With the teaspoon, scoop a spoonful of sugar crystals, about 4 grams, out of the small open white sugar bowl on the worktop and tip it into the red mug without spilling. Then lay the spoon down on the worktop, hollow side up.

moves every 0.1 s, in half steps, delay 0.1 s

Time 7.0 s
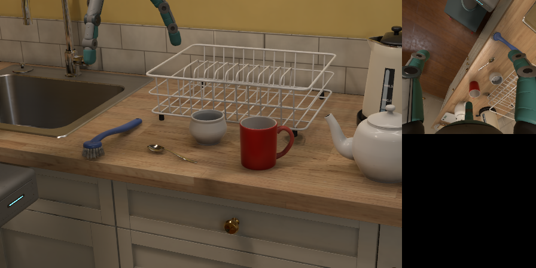C522 R461576552500600500538500593185t500394679i591553679m409553679e355516538

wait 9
Rt500501500i499500500m501500500
R503506503t500512500i490494500m510494500
R506512506500502500500
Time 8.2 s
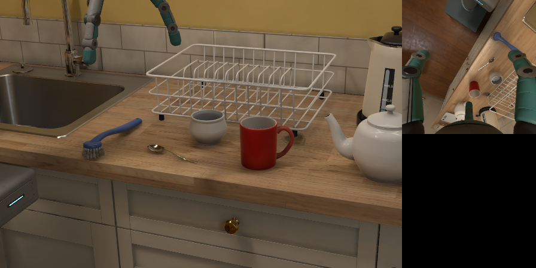C522 R461576552500600500538500593183t500399679i588551680m412551680e356516538

R511522510t500510499i491495499m509495499
R517532512500504500500t500507499i491495499m509495499
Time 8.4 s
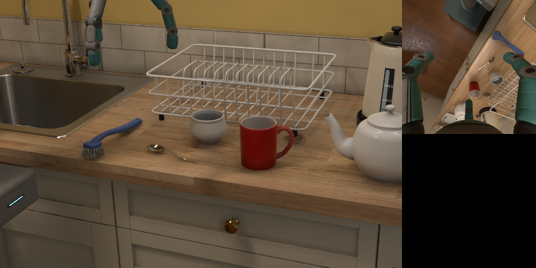C522 R463578553500600500539500592166t500407679i580546679m420546679e357516538

R522544518500506500500t500506500i490494500m510494500
R526550523503506499500t500506500i490494500m510494500
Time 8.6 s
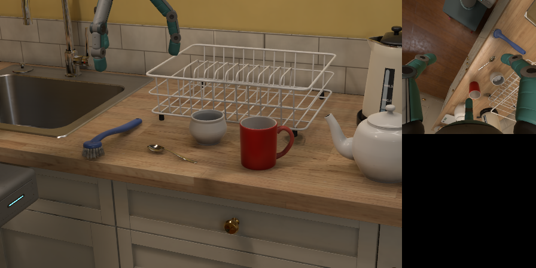C522 R465583555500600500541500591154t500412679i574543679m426543679e359517539

R530558525503506499500t500506500i489494500m511494500
R532560525501506498500t500507500i490494500m510494500
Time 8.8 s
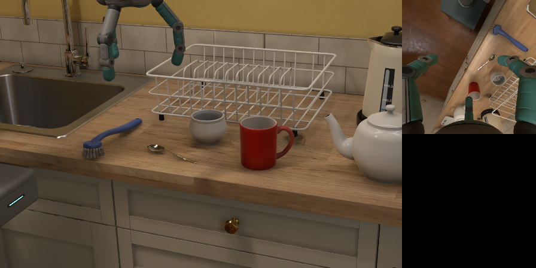C522 R468589558500600501543499590141t500416679i568539679m432539679e363517540

R532562525501506498500t500508500i490494500m510494500
R532560525501506498500t500509500i490494500m510494500
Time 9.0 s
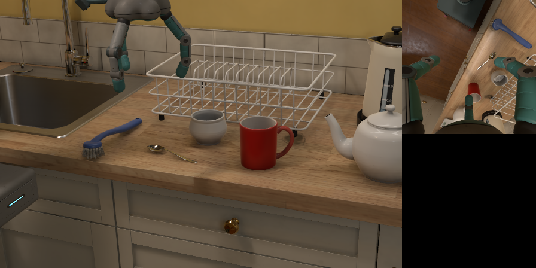C522 R472596560500600501545499589128t500420679i561535679m439535679e366518542

R532560525503508499500t500509500i490494500m510494500
R531560527503508499500t500509500i490494500m510494500
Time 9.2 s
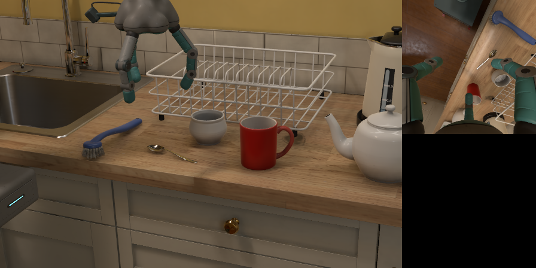C522 R475603563500600501548499588115t500426679i555532679m445532679e371518543

R532562525501506498500t500509500i490494500m510494500
R532560525501506498500t500510500i490494500m510494500
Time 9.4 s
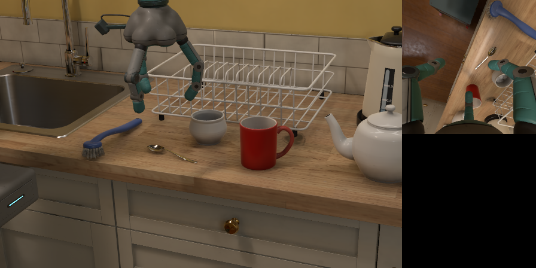C522 R479610566500600501550499587101t500432679i549528679m451528679e375520545

R530560525503506499500t500512500i490494498m510494498
R530562525503506499500t500512500i489494493m511494493
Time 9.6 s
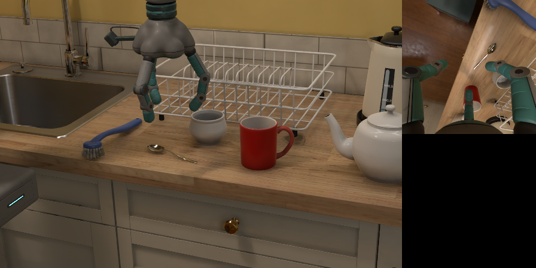C522 R482617569500600502552498585087t500439679i543525678m457525678e380521547

R532562525501508498500t500512500i490495489m510495489
R530562525501508498500t500512498i488493485m512493485
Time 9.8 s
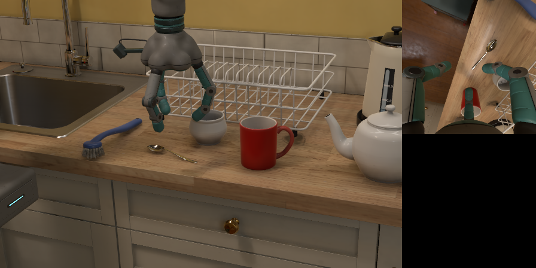C522 R486624572501600502554498584070t500447679i535520672m465520672e385523550

R526564523501506498500t500512492i490494489m510494489
R527562521503504497500t500511489i491495494m509495494
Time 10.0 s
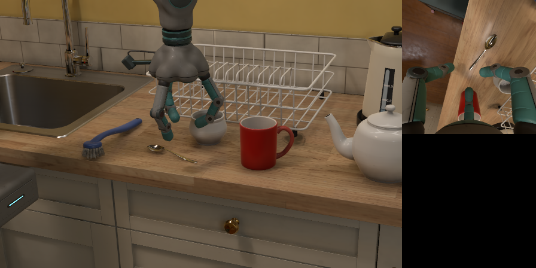C522 R489631575501600502556498583053t500456676i528516663m472516663e389526552

R523558518503504499500t500511486i492496498m508496498
R517554512501504498500t500512489i495497499m505497499
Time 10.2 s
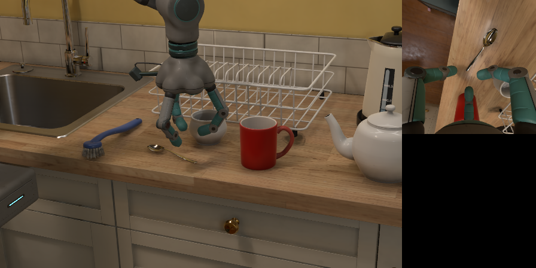C522 R492638577501600503558497582041t500463667i523514661m477514661e394528554

R508542507t500510494i497498500m503498500
R501528503t500507498m502499500
